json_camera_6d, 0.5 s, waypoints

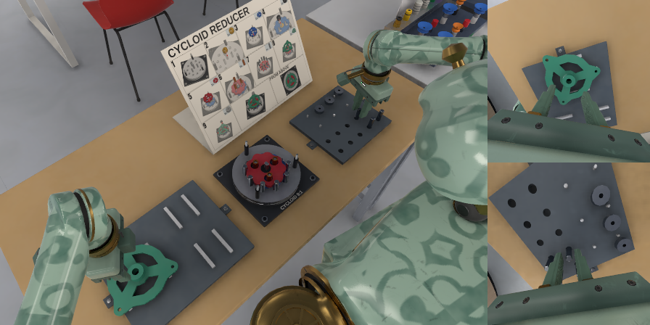R 330 -150 940, 2 55 83, -44 -74 51, 23. L -233 192 644, 1 55 83, -20 -82 54, 50. Base. Camera 754, -2 -56 -83
{"right": {"position": [0.330, -0.150, 0.940], "rotation": [-0.899, 0.376, -0.225, -0.438, -0.744, 0.505], "gripper": 0.023}, "left": {"position": [-0.233, 0.192, 0.644], "rotation": [-0.981, 0.171, -0.098, -0.196, -0.816, 0.544], "gripper": 0.050}, "base": [0.000, 0.000, 0.000]}

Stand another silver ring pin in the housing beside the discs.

{"right": {"position": [0.329, -0.150, 0.940], "rotation": [-0.899, 0.376, -0.225, -0.438, -0.744, 0.504], "gripper": 0.008}, "left": {"position": [-0.233, 0.192, 0.644], "rotation": [-0.980, 0.171, -0.098, -0.196, -0.816, 0.544], "gripper": 0.050}, "base": [0.000, 0.000, 0.000]}
